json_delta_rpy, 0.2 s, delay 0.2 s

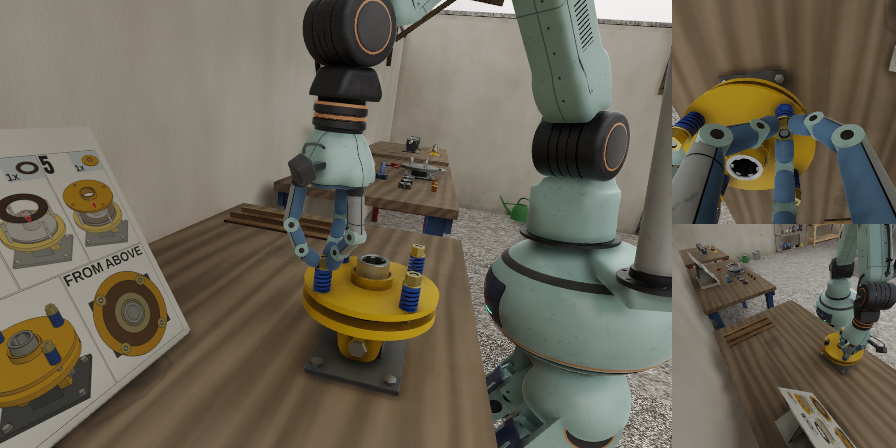R 332 368 971, 0 -1 -100, 80 -60 0, 10, tips 0 -13 146, 12 6 146, -11 7 146. Base. Camera 230 812 1145, 20 -94 -28, -97 -24 11

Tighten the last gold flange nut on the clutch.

{"arm": {"grip": 0.04, "thumb": {"thumb_x": -1.5, "thumb_y": -23.6, "thumb_z": 15.0}, "index": {"index_x": 32.0, "index_y": 11.4, "index_z": 25.0}, "middle": {"middle_x": -26.4, "middle_y": 25.6, "middle_z": 27.5}}}
